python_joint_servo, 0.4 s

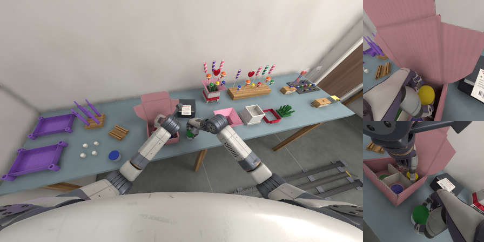R joints 16 22 -34 105 32 -67 13, 489 -53 43, -10 18 -98, 87 49 0, 29, tips 15 16 124, 15 76 125, 6 44 69, -10 40 61, -21 40 55. L joints 18 6 -39 98 -23 -93 100, 552 92 51, 32 -20 -93, -52 -85 0, 38, tips 15 -11 124, 15 -83 125, 6 -43 74, -10 -41 65, -21 -39 59. Torso joints 766. Base. Head 0 54. Camera 123 0 668, 59 0 -81, 0 -100 0
right.servo_j([0.278, 0.381, -0.596, 1.840, 0.558, -1.163, 0.229])
right.gripper.move(0.029)
right.move_thumb(0.015, 0.016, 0.124)
right.move_index(0.015, 0.076, 0.125)
right.move_middle(0.006, 0.044, 0.069)
right.move_ring(-0.010, 0.040, 0.061)
right.move_little(-0.021, 0.040, 0.055)
left.servo_j([0.311, 0.113, -0.681, 1.712, -0.408, -1.618, 1.750])
left.gripper.move(0.038)
left.move_thumb(0.015, -0.011, 0.124)
left.move_index(0.015, -0.083, 0.125)
left.move_middle(0.006, -0.043, 0.074)
left.move_ring(-0.010, -0.041, 0.065)
left.move_little(-0.021, -0.039, 0.059)
torso.move(0.766)
base.move(0.000, 0.000, 0.000)
head.move(0.002, 0.944)

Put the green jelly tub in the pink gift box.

right.servo_j([0.334, 0.375, -0.599, 1.898, 0.593, -1.259, 0.242])
right.gripper.move(0.015)
right.move_thumb(0.015, 0.028, 0.122)
right.move_index(0.016, 0.064, 0.123)
right.move_middle(0.006, 0.044, 0.065)
right.move_ring(-0.010, 0.041, 0.058)
right.move_little(-0.021, 0.040, 0.053)
left.servo_j([0.302, 0.169, -0.650, 1.919, -0.350, -1.738, 1.616])
left.gripper.move(0.037)
left.move_thumb(0.015, -0.010, 0.124)
left.move_index(0.015, -0.084, 0.125)
left.move_middle(0.007, -0.044, 0.074)
left.move_ring(-0.010, -0.040, 0.066)
head.move(0.004, 0.943)
